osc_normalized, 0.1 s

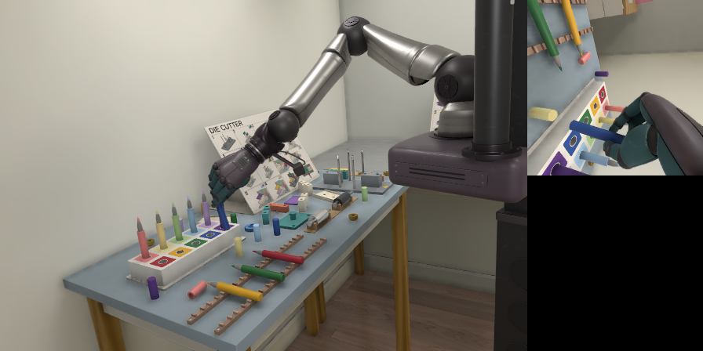R 451 400 137, 64 28 -72, -38 93 2, 4, tips 15 33 124, 16 59 125, 6 45 63, -10 42 56, -22 42 51. Base. Camera -356 853 420, 78 -58 -25, -61 -78 -11

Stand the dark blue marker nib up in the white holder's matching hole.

[0.052, 0.013, -0.012, 0.024, -0.079, 0.002, 1.00, 0.000, 0.000, 0.000, 0.000, 0.000, 0.000, 0.000, 0.000, 0.000, 0.000, 0.000, 0.000, 0.000, 0.000, 0.000, 0.000, 0.000, 0.000]
